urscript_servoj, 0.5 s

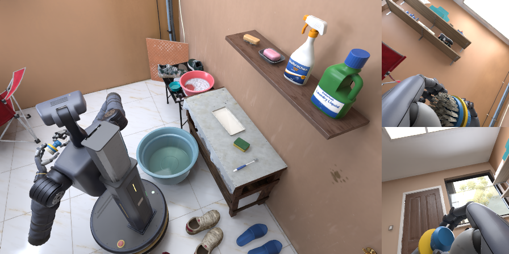R joints 66 45 -119 92 62 75 40, 460 -65 721, 5 100 2, 54 -4 84, 36, tips 15 21 124, 24 72 125, 6 73 125, -10 43 56, -22 41 50. L joints 14 29 -43 95 -4 34 107, 466 -8 715, -8 -99 12, -87 1 -50, 74, tips 15 -2 124, 21 -91 126, 4 -91 126, -12 -92 122, -28 -93 108. Torso joints 451. Base. Camera -660 338 1847, 29 -59 -76, -90 -43 -1
servoj([1.1456, 0.7793, -2.0780, 1.6144, 1.0857, 1.3004, 0.7040]) # right
rq_move(159) # right
set_thumb([0.015, 0.021, 0.124]) # right
set_index([0.024, 0.072, 0.125]) # right
set_middle([0.006, 0.073, 0.125]) # right
set_ring([-0.010, 0.043, 0.056]) # right
set_little([-0.022, 0.041, 0.050]) # right
servoj([0.2427, 0.5056, -0.7547, 1.6543, -0.0707, 0.5953, 1.8728]) # left
rq_move(57) # left
set_thumb([0.015, -0.002, 0.124]) # left
set_index([0.021, -0.091, 0.126]) # left
set_middle([0.004, -0.091, 0.126]) # left
set_ring([-0.012, -0.092, 0.122]) # left
set_little([-0.028, -0.093, 0.108]) # left
set_torso([0.451])
set_base([0.000, 0.000, 0.0000])

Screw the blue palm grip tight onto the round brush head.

rq_move(198) # right
set_thumb([0.017, 0.045, 0.118]) # right
set_index([0.023, 0.061, 0.123]) # right
set_middle([0.006, 0.061, 0.122]) # right
set_ring([-0.011, 0.042, 0.056]) # right
servoj([0.2734, 0.4927, -0.7727, 1.5966, -0.0587, 0.6786, 1.9033]) # left
rq_move(141) # left
set_thumb([0.016, -0.026, 0.123]) # left
set_index([0.021, -0.078, 0.125]) # left
set_middle([0.004, -0.081, 0.125]) # left
set_ring([-0.012, -0.081, 0.122]) # left
set_little([-0.028, -0.083, 0.110]) # left
